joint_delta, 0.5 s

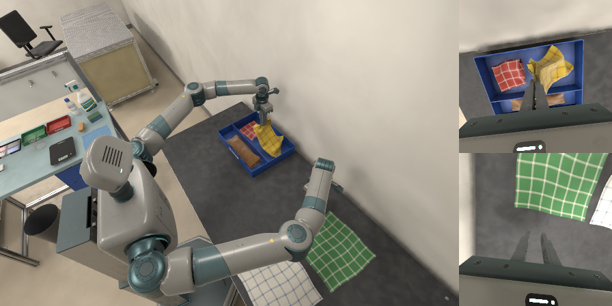R joints 84 12 -93 57 89 -86 -59, 741 -86 94, -6 -2 -100, -97 -25 7, 30. L joints 92 44 -96 64 93 -86 30, 734 429 171, 0 0 -100, 17 -98 0, 3. Torso joints 749. Base. Camera 320 -497 1150, 12 63 -77, 93 -35 -13

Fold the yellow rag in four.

L473517502482491523466497 B500500500
